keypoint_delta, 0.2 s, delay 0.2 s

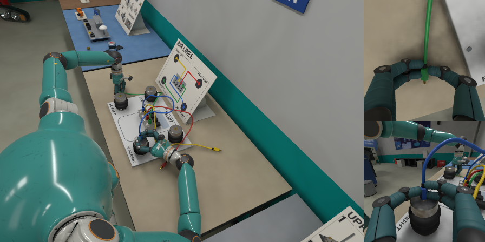R -135 775 689, -82 0 57, 57 -2 82, 6, tips 0 -13 130, 12 8 131, -12 11 131. L -311 887 1116, -1 100 0, -14 0 -99, 7, tips 0 14 129, 12 -9 130, -12 -11 131. Base. Camera 1668, 4 70 71, 100 -6 0

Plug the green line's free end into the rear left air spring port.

R500499500503500505496501495t500517489i500487492m500484491 L500492499501500508499500494t500484490i500513492m500514492 B500500500
